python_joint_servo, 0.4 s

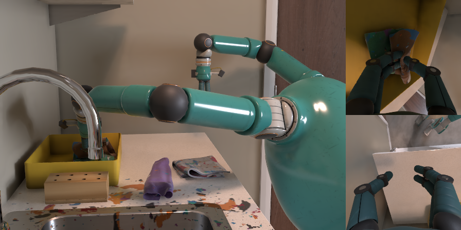R joints 138 52 -83 90 117 -96 -64, 488 -55 148, 0 0 -100, -68 74 0, 45, tips 0 -32 146, 12 31 146, -12 30 146. L joints 94 102 -72 83 -44 55 -51, 591 433 68, 49 -47 -74, 53 -52 68, 0, tips 0 8 144, 12 -9 146, -12 -8 146. Torso joints 393. Base. Camera -451 1310 412, 61 -77 -18, -78 -62 -1
right.servo_j([2.406, 0.901, -1.441, 1.566, 2.036, -1.670, -1.113])
right.gripper.move(0.045)
right.move_thumb(0.000, -0.032, 0.146)
right.move_index(0.012, 0.031, 0.146)
right.move_middle(-0.012, 0.030, 0.146)
left.servo_j([1.646, 1.783, -1.261, 1.451, -0.774, 0.968, -0.888])
left.gripper.move(0.000)
left.move_thumb(0.000, 0.008, 0.144)
left.move_index(0.012, -0.009, 0.146)
left.move_middle(-0.012, -0.008, 0.146)
torso.move(0.393)
base.move(0.000, 0.000, 0.000)

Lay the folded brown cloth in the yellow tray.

right.move_middle(-0.012, 0.031, 0.146)
left.servo_j([1.600, 1.812, -1.271, 1.462, -0.713, 0.939, -0.958])
left.move_thumb(0.000, 0.001, 0.140)
left.move_index(0.012, -0.004, 0.144)
left.move_middle(-0.012, -0.002, 0.144)
